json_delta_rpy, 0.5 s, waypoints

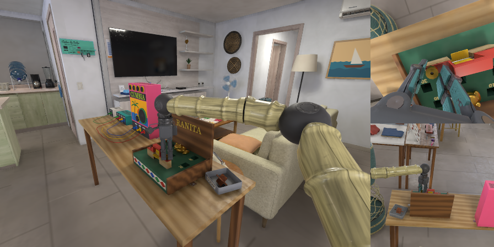R 839 -53 67, -1 -1 -100, 100 -6 -1, 34. Base. Camera 143 -17 433, 94 -16 -30, -17 -99 0

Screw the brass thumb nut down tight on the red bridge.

{"arm": {"position": {"x": -0.4, "y": 0.1, "z": 0.2}, "rotation": {"roll": 0.4, "pitch": -0.3, "yaw": 60.0}}, "base": {"forward": -0.1, "left": 0.0, "turn_left": 0.0}}
